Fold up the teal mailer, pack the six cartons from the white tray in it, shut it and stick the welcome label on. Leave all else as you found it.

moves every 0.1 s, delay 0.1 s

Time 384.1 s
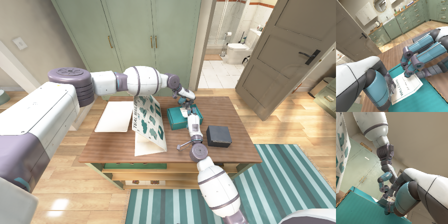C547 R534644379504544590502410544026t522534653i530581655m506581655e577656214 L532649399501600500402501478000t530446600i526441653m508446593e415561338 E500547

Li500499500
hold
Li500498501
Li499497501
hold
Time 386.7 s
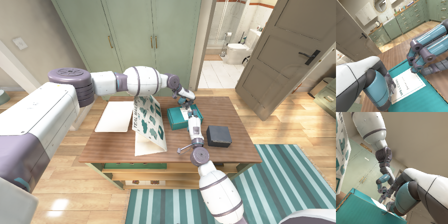C547 R534641372504544590502410544025t522535654i530581655m506581655e579655207 L532649399501600500402501478000t530446600i526440654m508446593e415560338 E500547

R512478491t500498500i500502500m500502500 L505488484i500499500e495483501
R519479495t500499500i500501500m500501500 L507494473i501503499
R525482498t500497500i500504500m500503500 L505505477i501504499
R529483501t500499500i500501500m500501500 L502510490
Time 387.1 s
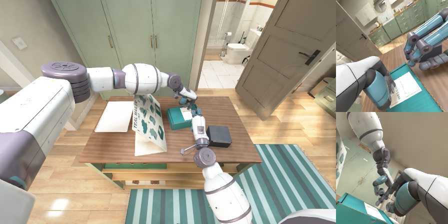C547 R539632368504544590502410544028t521534654i530582655m506582655e587652205 L534646392501600500402501478000t530445600i526438654m508446593e412555338 E500547

R529483503t500496500i500504500m500503500 L501512499
R528484503t500500499i499500500m500500499e527490503 L501513500
R528483502t500497500i499503500m500503500 L500509499
R528484501t500499500i500500499m500501500
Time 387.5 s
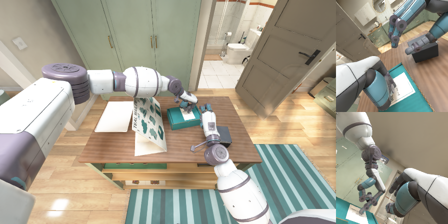C547 R551625368503544590502410544033t521531653i530585655m506584654e599648206 L535649390501600500402501478000t530446600i526441654m508446593e413557338 E500547

R529483502t500496500i500504499m500504500
R527485502t500494500i500506500m500506500 L500503499
R518490502t500493500i500507500m500507500e513492500 L500493499i500501500
Ri500505500e501499499 L501483496
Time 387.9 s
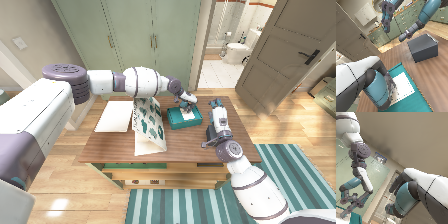C547 R561619369503544590502410544040t521528653i530588654m506588654e609643208 L535649390501600500402501478000t530446600i526440654m508446593e413557338 E500547

L504479484
L506487471e495482500
L505499477i500501500e498489500
L503507490
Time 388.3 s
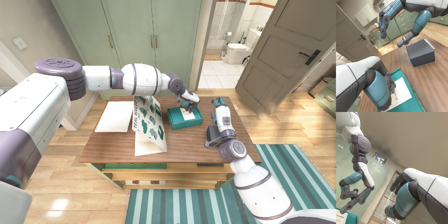C547 R563618369503544590502410544050t521523653i530593654m506593654e610642208 L536643383501600500402501479000t530446600i526440654m508446593e411550338 E500547

L501516497i499500500
L500516499i500501500
L500513499i500499500
L500512497i500501500
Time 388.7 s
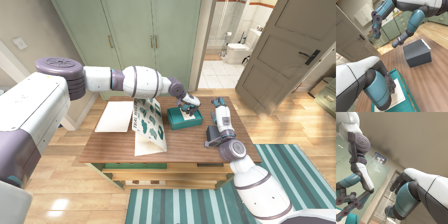C547 R563618369503544590502410544050t521523653i530593654m506593654e610642207 L536648381501600500402501478000t530446600i526440654m508446593e411554338 E500547

L500508498
L500504499i500501500
hold
Li500499500
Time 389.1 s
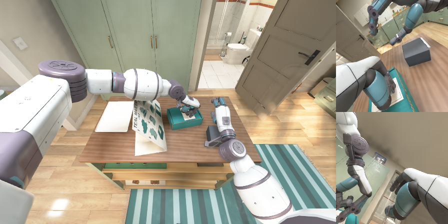C547 R563618370504544590502410544050t521523653i530593654m506593654e609643208 L537650381501600500402501478000t530446600i526442653m508446593e411555338 E500547

hold
Li500498501
Li499497501
hold
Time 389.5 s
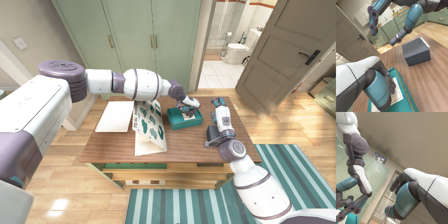C547 R563618370504544590502410544050t521523653i530593654m506593654e610643208 L537650381501600500402501478000t530446600i526442653m508446593e412555338 E500547

hold
L500495500
L499484500i499497501
L495471504i500499500e493481500
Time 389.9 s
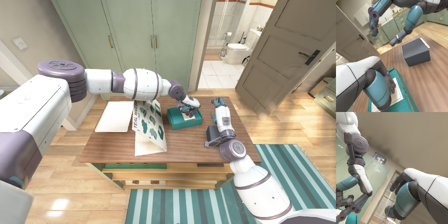C547 R563618369503544590502410544050t521523653i530593654m506593654e610642207 L536647380501600500402501479000t530446600i526439654m508446593e411553338 E500547

L490463508i500501500e489477499
L484459512e485479497
L481457513i500501500e483481495
L479453515e483480494
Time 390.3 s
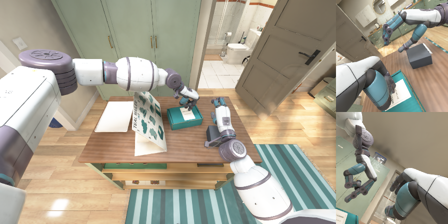C547 R563618369503544590502410544050t521523653i530593654m506593654e610642208 L531630385501600500402501478000t530445600i526439654m508446593e405544337 E500547

L479454515e484481494
L480455515e485482495
L482457514e488483495
L488471509
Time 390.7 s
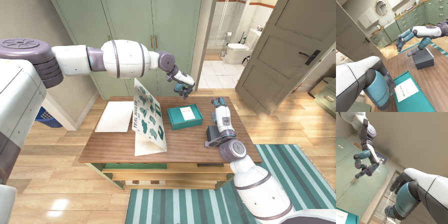C547 R563618369503544590502410544050t521523653i530593654m506593654e610642207 L522611391501600500402501479000t530446600i526440654m508446593e398536334 E500547

hold
hold
hold
hold
